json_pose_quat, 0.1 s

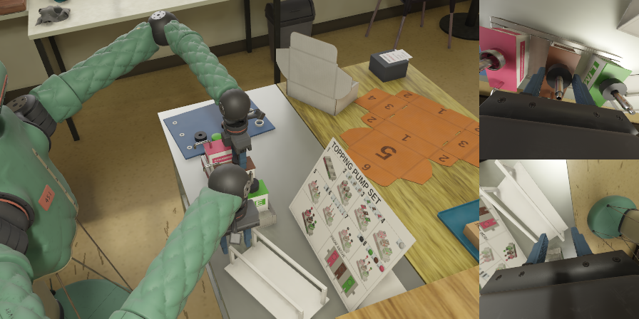R 640 -300 201, 0 0 -100, -99 -17 0, 46. L 702 63 139, 0 0 -100, 21 -98 0, 53. Camera 597 -959 1082, 8 73 -68, 99 -16 -6
{"right": {"position": [0.640, -0.300, 0.201], "rotation": [0.000, -0.764, 0.645, 0.000], "gripper": 0.046}, "left": {"position": [0.702, 0.063, 0.139], "rotation": [0.000, -0.994, -0.107, 0.001], "gripper": 0.053}}

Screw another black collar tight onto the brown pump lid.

{"right": {"rotation": [0.001, -0.764, 0.645, 0.000]}, "left": {"position": [0.702, 0.063, 0.140], "rotation": [0.001, -0.941, -0.338, 0.002]}}
